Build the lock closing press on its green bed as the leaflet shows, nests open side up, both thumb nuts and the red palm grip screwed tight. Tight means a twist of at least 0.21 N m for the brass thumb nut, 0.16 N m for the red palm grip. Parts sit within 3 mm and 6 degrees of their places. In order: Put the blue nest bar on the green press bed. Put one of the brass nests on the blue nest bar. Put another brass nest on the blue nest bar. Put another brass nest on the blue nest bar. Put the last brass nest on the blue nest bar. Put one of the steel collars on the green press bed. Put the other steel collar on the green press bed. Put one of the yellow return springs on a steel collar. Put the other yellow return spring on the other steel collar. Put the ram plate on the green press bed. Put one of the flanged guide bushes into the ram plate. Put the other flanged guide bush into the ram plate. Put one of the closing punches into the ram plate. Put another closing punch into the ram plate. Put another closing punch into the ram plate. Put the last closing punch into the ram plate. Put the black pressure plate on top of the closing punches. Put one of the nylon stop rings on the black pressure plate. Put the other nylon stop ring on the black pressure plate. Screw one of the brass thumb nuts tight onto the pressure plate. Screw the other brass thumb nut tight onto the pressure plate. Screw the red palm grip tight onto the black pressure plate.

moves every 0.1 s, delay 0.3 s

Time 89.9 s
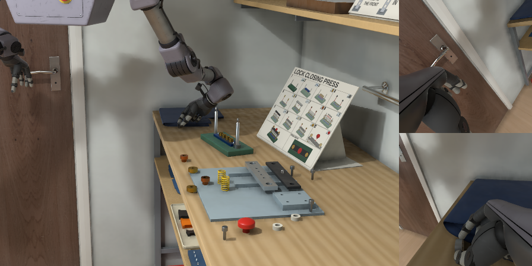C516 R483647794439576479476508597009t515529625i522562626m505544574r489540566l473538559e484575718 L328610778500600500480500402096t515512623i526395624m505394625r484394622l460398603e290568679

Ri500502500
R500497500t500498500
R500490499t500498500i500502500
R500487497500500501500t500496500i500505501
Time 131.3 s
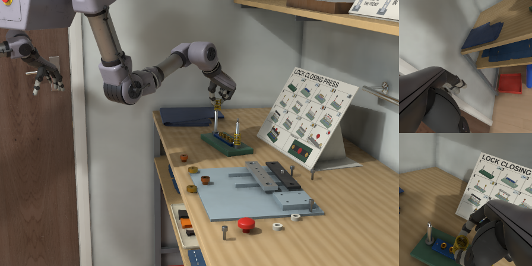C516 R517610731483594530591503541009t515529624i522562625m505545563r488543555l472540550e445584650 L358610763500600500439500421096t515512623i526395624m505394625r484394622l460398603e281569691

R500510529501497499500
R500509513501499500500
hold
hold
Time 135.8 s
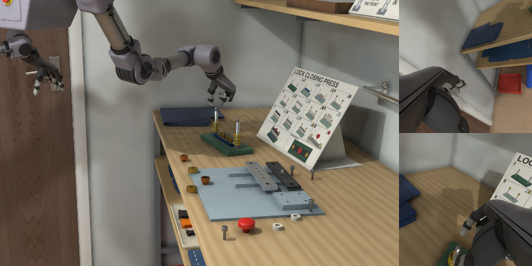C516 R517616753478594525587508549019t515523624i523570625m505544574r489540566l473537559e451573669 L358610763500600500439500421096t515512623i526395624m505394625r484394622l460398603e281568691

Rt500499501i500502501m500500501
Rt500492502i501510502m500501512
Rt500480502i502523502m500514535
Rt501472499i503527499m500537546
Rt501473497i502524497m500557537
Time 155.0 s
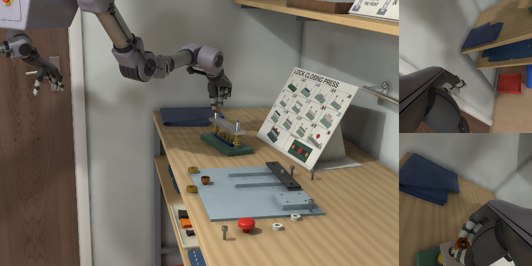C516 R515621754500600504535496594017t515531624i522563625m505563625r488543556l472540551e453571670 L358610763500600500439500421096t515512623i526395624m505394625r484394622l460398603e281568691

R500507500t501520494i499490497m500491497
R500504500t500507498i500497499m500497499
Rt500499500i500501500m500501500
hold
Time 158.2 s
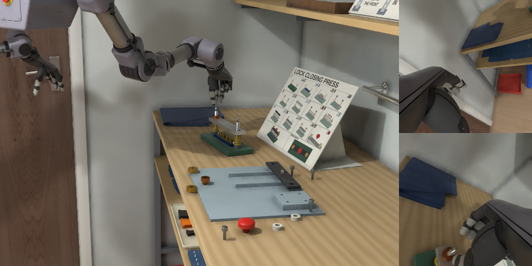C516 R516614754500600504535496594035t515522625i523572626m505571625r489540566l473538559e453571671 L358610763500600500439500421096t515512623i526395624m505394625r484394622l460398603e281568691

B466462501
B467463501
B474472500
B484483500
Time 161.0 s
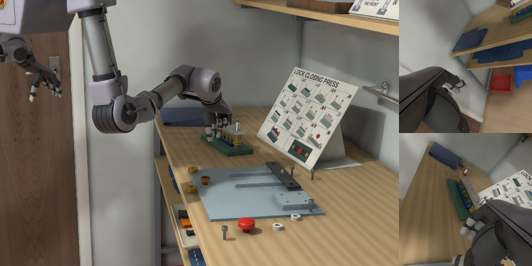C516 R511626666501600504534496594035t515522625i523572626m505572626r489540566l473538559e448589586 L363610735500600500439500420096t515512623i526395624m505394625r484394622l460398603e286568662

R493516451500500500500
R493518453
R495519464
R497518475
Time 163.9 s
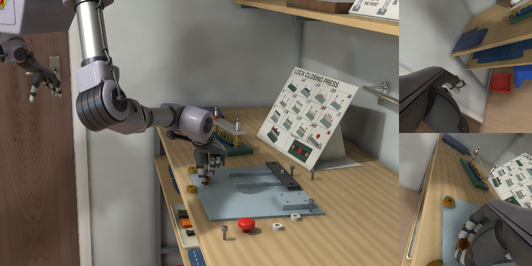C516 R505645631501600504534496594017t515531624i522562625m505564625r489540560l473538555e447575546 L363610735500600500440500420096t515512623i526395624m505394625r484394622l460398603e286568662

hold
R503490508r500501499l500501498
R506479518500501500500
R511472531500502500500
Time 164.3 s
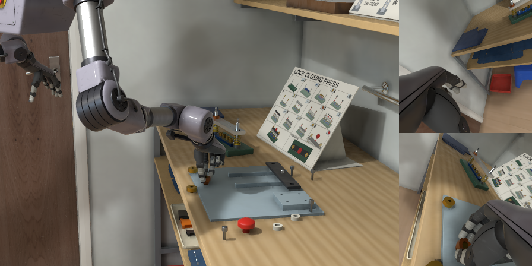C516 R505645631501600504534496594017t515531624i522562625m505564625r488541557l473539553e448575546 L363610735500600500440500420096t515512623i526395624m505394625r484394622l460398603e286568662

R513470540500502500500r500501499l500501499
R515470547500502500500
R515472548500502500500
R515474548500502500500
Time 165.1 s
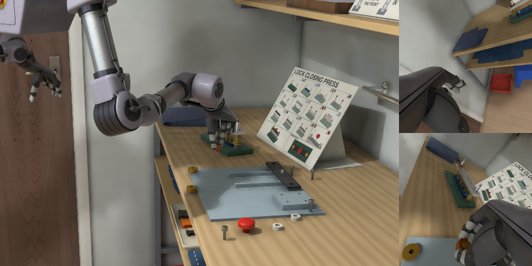C516 R514626658501600504538496592017t515531624i522562625m505564625r488543556l472540550e453585572 L363610735500600500440500420096t515512623i526395624m505394625r484394622l460398603e286569662

R516480550500503500500
R516483551
R516485552500502499500
R517490552500503499500
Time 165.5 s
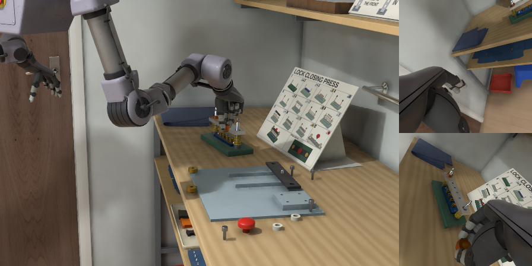C516 R522616679501600504542496591017t515531624i522562625m505564625r488543556l472540550e457587599 L363610735500600500440500420096t515512623i526395624m505394625r484394622l460398603e286569662

R516496551
R512507540500502499500
R508515525
R503513510
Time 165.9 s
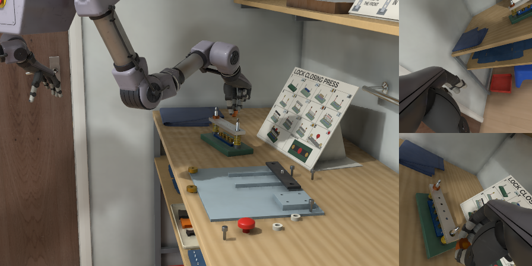C516 R529610701501600503545496589017t515531624i522562625m505564625r488543556l472540550e461580624 L363610735500600500440500420096t515512623i526395624m505394625r484394622l460398603e286569662

R501506503
hold
hold
hold
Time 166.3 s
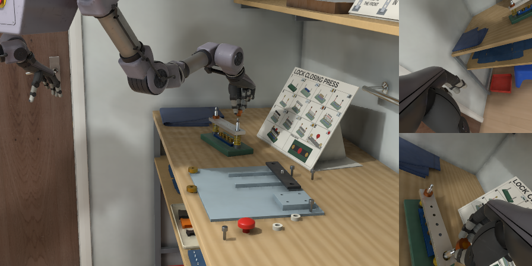C516 R533614713502600503546497589017t515531624i522562625m505564625r488543556l472540550e464574635 L363610735500600500440500420096t515512623i526395624m505394625r484394622l460398603e286569662

hold
R500501499500500501500
hold
R499502499
R498503500
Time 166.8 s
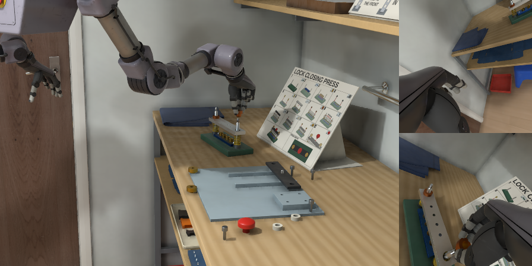C516 R533614713502600503546496589017t515531624i522562625m505564625r488543556l472540550e464574634 L363610735500600500440500420096t515512623i526395624m505394625r484394622l460398603e286568662

R498506500
R500509500
R500512500
R500514500
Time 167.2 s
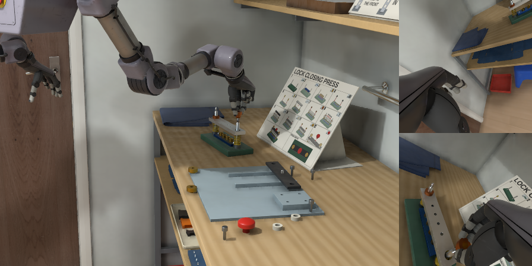C516 R533615713501600503546496589017t515531624i522562625m505564625r488543556l472540550e464574634 L363610735500600500440500420096t515512623i526395624m505394625r484394622l460398603e286568662

R500521500
R500527500
R500521500
R500510500t502519494i499491498m500490496
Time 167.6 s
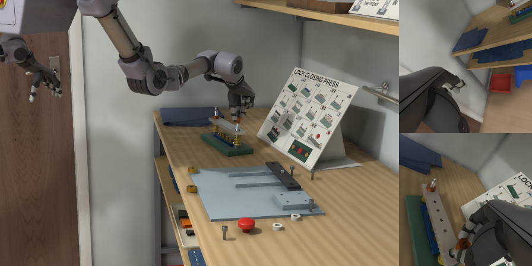C516 R533621713501600503546497589017t515531624i522562625m505564625r488543556l472540550e464574634 L363610735500600500440500420096t515512623i526395624m505394625r484394622l460398603e286568662

R500503500t501507498i500497499m500496499
Rt500499500i500501500m500501500
hold
Ri500501500m500501500
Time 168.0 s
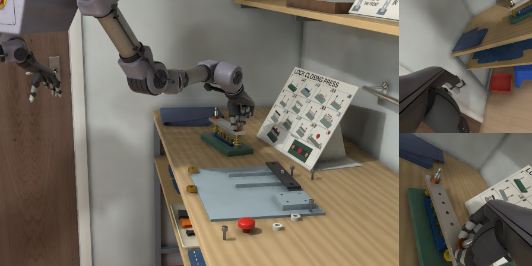C516 R533628713501600503546496589017t515530624i522562625m505564625r488543556l472540550e464574634 L363610735500600500440500420096t515512623i526395624m505394625r484394622l460398603e286568662

Rt500499500m500501500
Rt500497500i500503500m500503500
Rt500493500i501507500m500507500r500499503l500499502
Rt500493500m500505500r500498506l501498505
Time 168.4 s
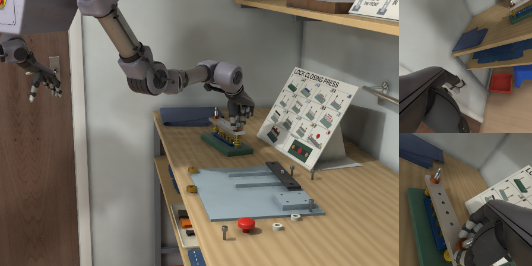C516 R533628713501600503546497589021t515529624i522564626m505566626r488543556l472540550e464574634 L363610735500600500440500420096t515512623i526395624m505394625r484394622l460398603e286568662

Rt500493500i500504500m500502500r500498508l501498506
Rt500495500l500498506
Rr500499504l500499504
Rr500500503
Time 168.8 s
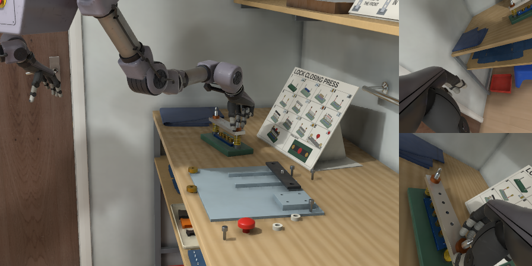C516 R533628713501600503546497589032t515523624i523570626m505571626r488541560l473539554e464574634 L363610735500600500440500420096t515512623i526395624m505394625r484394622l460398603e286568662

Rt500501500r500500502l500500501
Rt500503500l500500501
hold
hold
R500486500t500501500i500501500m500501500
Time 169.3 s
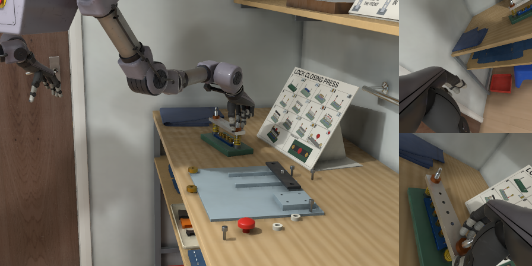C516 R533628713501600503546496589034t515521624i523570626m505570626r489540566l473537559e464574634 L363610735500600500440500420096t515512623i526395624m505394625r484394622l460398603e286568662

R501471499i500498500m500498500
R503460493i500497500
R506457484t501510498i500494499m500495498r500500499l500500499
R510466469t500501500i500498500m500498500r500500501l500501500
R515477456t500503500i500498500m500497500r500500501l500500501
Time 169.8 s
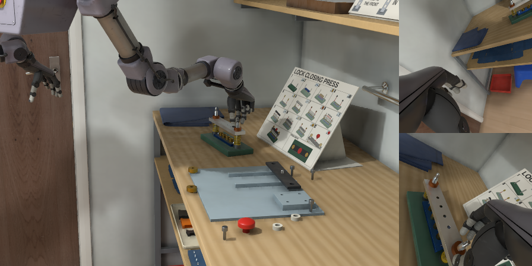C516 R533622713502600503546496589033t515522624i523571626m505571626r489540566l473537559e464574634 L363610735500600500440500420096t515512623i526395624m505394625r484394622l460398603e286568662

R517490448t500502500i500498500m500499500r500499500l500500501
R519495446t501514497i499492498m500493498r500500497l500500498
R519499446t500501500i500499500m500499500r500500499l500500499
R518502445t500502500i500498500m500498500
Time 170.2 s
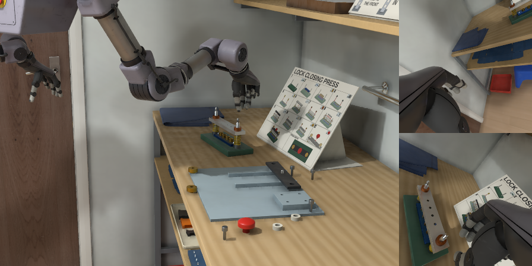C516 R536608701502600504546496589026t515526624i522567625m505567625r489540566l473538559e467577624 L363610735500600500439500420096t515512623i526395624m505394625r484394622l460398603e286568662

R518505445t499494502i500504501m500503501r500500502l500500501
R518506446r500500501
R517506448
R517508447t500499500
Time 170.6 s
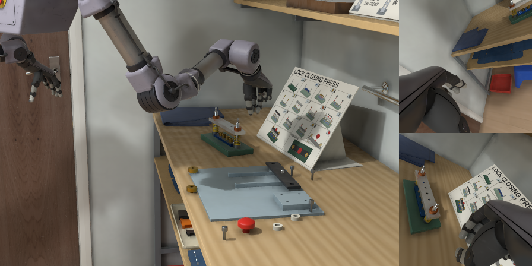C516 R544607678502600503546496589017t515531623i522563625m505564625r489540565l473538559e475579601 L363610735500600500439500420096t515512623i526395624m505394625r484394622l460398603e286568662

R518510447
R518510448
R517510449
R517512448
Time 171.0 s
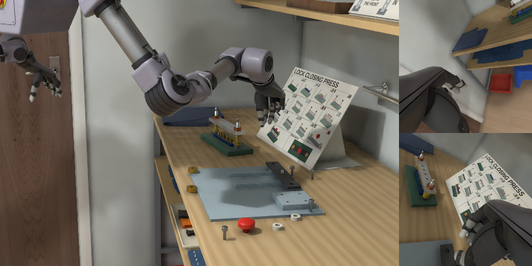C516 R551610655502600503546497589022t515529624i522565625m505565625r489540566l473538559e483572574 L363610735500600500439500420096t515512623i526395624m505394625r484394622l460398603e286568662

R517513448
R517514448
R517515448501500500500
R516516449
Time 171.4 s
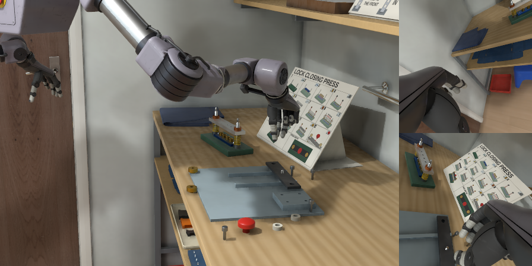C516 R558615633501600503546497589022t515528624i522565625m505565625r489540566l473538559e488557554 L363610734500600500439500420096t515512623i526395624m505394625r484394622l460398603e286568662

R516517449
R517518450
R516521452
R515523454
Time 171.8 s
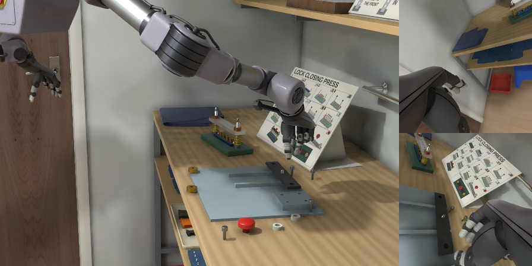C516 R564621611502600504546496589022t515528624i522565625m505565625r489540566l473538559e492542544 L363610735500600500439500420096t515512623i526395624m505394625r484394622l460398603e286568662

R511524465
R507522477
R503514489
hold
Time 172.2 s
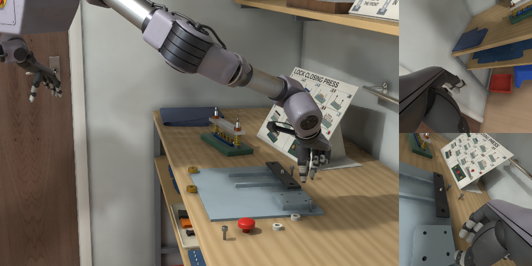C516 R571629592502600504546495588022t515528624i522565625m505565625r489540566l473538559e493543546 L363610735500600500440500420096t515512623i526395624m505394625r484394622l460398603e286568662

R500501500
hold
hold
R501504500
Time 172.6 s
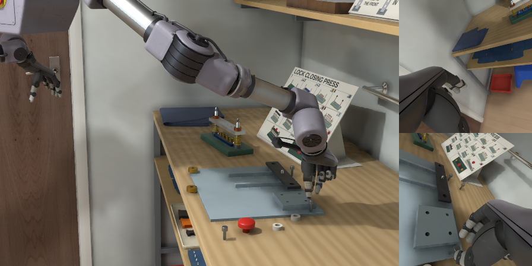C516 R573636583502600504546495589022t515528624i522565625m505565625r489540566l473538559e494548551 L363610735500600500440500420096t515512623i526395624m505394625r484394622l460398603e286568662

R501508500
R500511501
R500511500t500502500i500499500m500499500
R500509500t500505500i500495500m500496500
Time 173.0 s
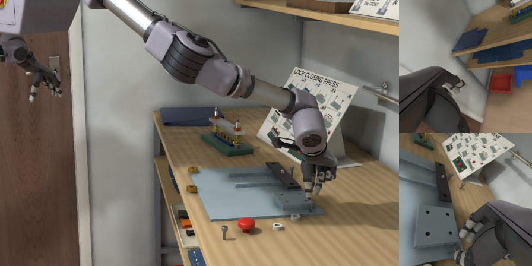C516 R573637583502600504546496589022t515528624i522565625m505565625r489540566l473538559e494549552 L363610734500600500440500420096t515512623i526395624m505394625r484394622l460398603e286568662

R500506500
R500503500t500504500i500495500m500496500
Rt500504500i500495500m500496500
Rt500504500i500495500m500496500
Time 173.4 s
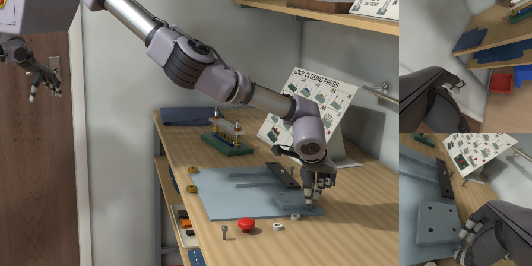C516 R573641583501600504546496589019t515530624i522564625m505564625r489540566l473538559e494552557 L363610735500600500440500420096t515512623i526395624m505394625r484394622l460398603e286569662

Rt500504500i500495500m500496500
Rt500499500i500499500m500498500
Rt501504498i500498499m500499499
R500501500t501509497i500496498m500497498r500500497l500500498
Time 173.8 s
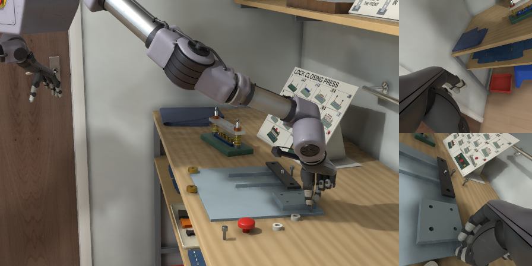C516 R573642583502600504546496589009t515535624i521558626m505559625r489540566l473538559e494553558 L363610735500600500440500420096t515512623i526395624m505394625r484394622l460398603e286568662

Rt501513496i500495498m500496498
Rr500500497l500500497
R500498500t501510497i500495498r500500497
R500488502500501499500m500495498r500500497l500500498
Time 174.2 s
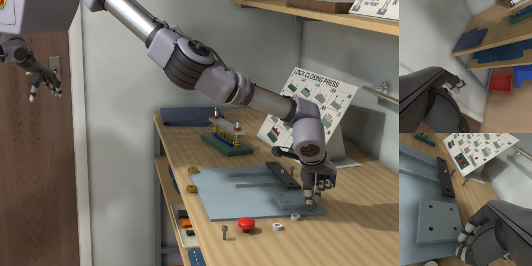C516 R573642583502600504546496589007t515535624i521557625m505558625r489540565l473538559e495553558 L363610735500600500440500420096t515512623i526395624m505394625r484394622l460398603e286568662

R498477507l500500498
R493472521500501500500r500500497l500500498
R488472537500502501500
R484477547500502500500r500501497l500501498
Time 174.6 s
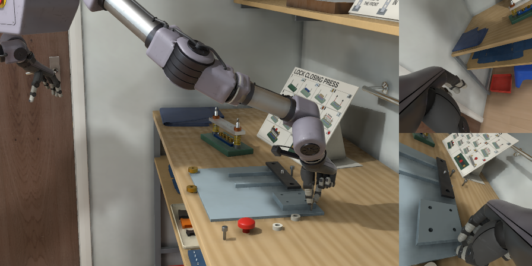C516 R573642583502600504547496588006t515537624i521557625m505558625r489540562l473538556e494552555 L363610735500600500440500420096t515512623i526395624m505394625r484394622l460398603e286568662

R483481549500502500500
R482483551501503500500
R483484552501503500500r500501499l500501498
R484486550501503500500
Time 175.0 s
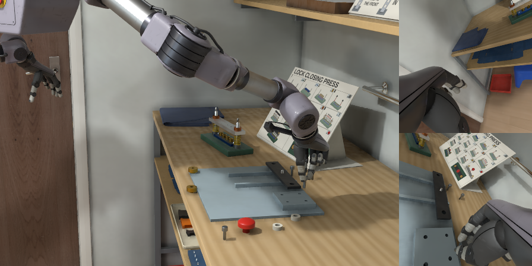C516 R569629597502600503549496587006t515537624i521557625m505558625r489540558l473538554e492544545 L363610735500600500440500420096t515512623i526395624m505394625r484394622l460398603e286568662

R484487550501503500500
R483488550500503500500r500501499l500501499
R483489551500503500500
R484489551500503500500
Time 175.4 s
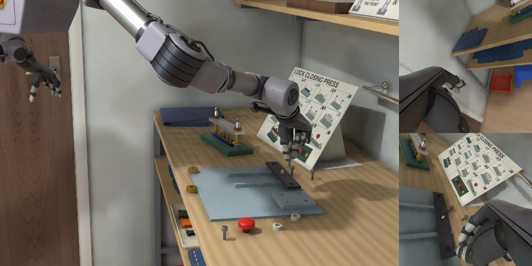C516 R562622619502600503552496585006t515536624i521557625m505558625r488542557l472539551e488551547 L363610735500600500440500420096t515512623i526395624m505394625r484394622l460398603e286569662

R483490551500503500500
R483490553500502500500
R483491552500502500500
R483492551500503499500
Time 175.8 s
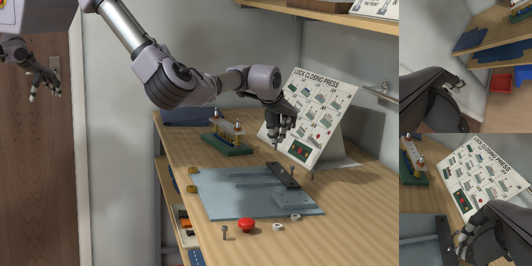C516 R555617640502600504556496583006t515536624i521557625m505558625r488543556l472540551e483567561 L363610735500600500440500420096t515512623i526395624m505394625r484394622l460398603e286569662

R483493551500503500500
R482493552500502500500
R483493552500502500500
R483494551500503500500
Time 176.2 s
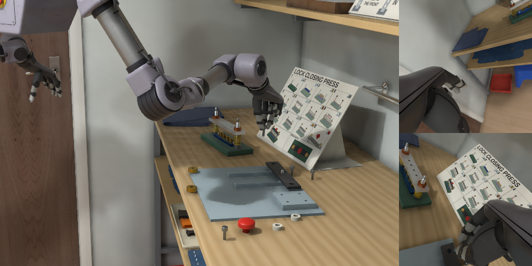C516 R548613663503600504559495580006t515536624i521557625m505558625r488543556l472540551e476579585 L363610735500600500440500420096t515512623i526395624m505394625r484394622l460398603e287569662

R483495551499503500500
R482496553500503499500
R482497553500503499500
R482500552500503500500
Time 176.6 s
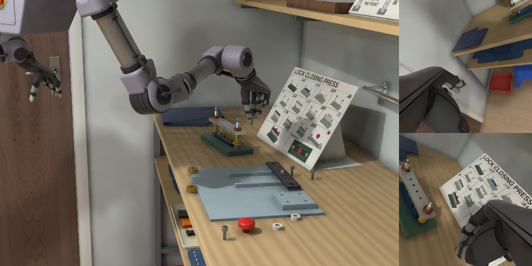C516 R541610685502600504562496578006t515536624i521557625m505558625r488543556l472540551e468581610 L363610735500600500440500420096t515512623i526395624m505394625r484394622l460398603e287569662

R483503551500503500500
R484511547
R487520539500502499500
R492528523
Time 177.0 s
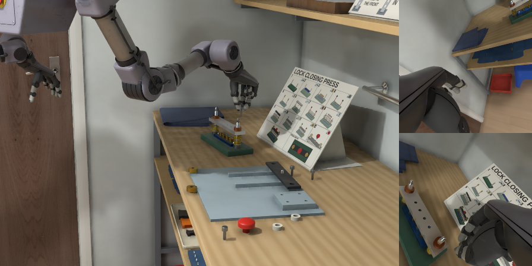C516 R534609707502600503566496575006t515536624i521557625m505558625r488543556l472540551e460576632 L363610735500600500440500420096t515512623i526395624m505394625r484394622l460398603e286569662

R497529508
R500519499
hold
R501501500
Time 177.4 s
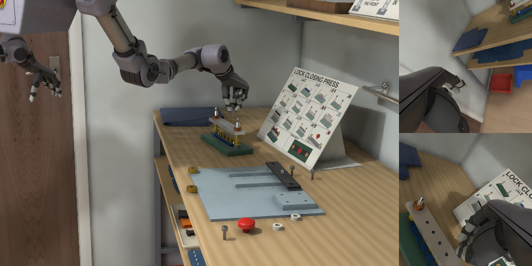C516 R529617724503600502568496573006t515536624i521557625m505558625r488543556l472540551e458570645 L363610735500600500440500420096t515512623i526395624m505394625r484394622l460398603e286569662

hold
hold
R499501500500500499500
R498503500499500498500
